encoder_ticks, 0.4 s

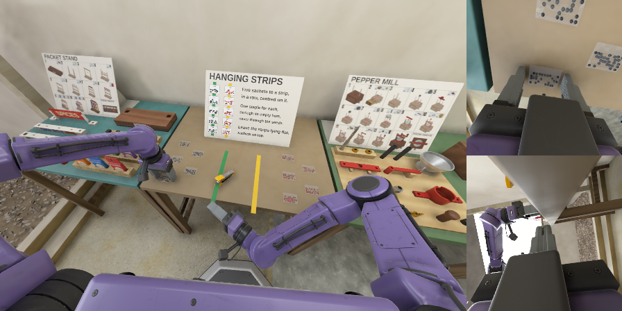R joints 76 24 50 127 -75 78 6, 340 94 763, 59 81 0, 0 0 -100, 2. L joints 138 58 29 116 -54 -77 57, 448 303 772, 0 0 -100, -11 -99 0, 62. Torso joints 595. Base. Camera 126 5 1307, 64 4 -76, 7 -100 0
2916,2322,2613,3490,1189,2939,2119,2,3617,2711,2378,3367,1434,1177,2694,62,595,0,0,2048

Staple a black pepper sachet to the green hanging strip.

2916,2322,2613,3490,1190,2938,2118,0,3618,2711,2378,3368,1434,1177,2694,43,594,0,0,2048
